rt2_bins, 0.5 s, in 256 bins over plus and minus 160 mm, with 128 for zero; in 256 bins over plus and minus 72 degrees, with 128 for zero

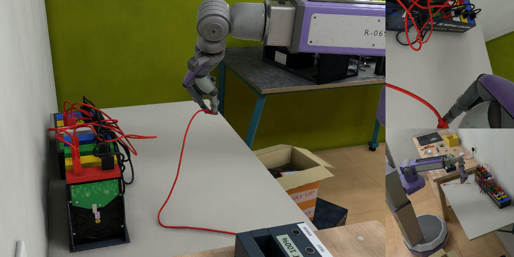R 423 -353 199, -35 24 -90, 16 -94 -31, 0, tips 15 36 122, 17 61 122, 7 33 70, -7 29 64, -17 31 57. Base. Camera 1011 405 604, -52 -74 -43, -82 57 2

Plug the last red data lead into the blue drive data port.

0 201 120 171 132 86 168 255 128 128 128 128 128 128 128 128 128 128 128 127 128 128 128 128 128 128
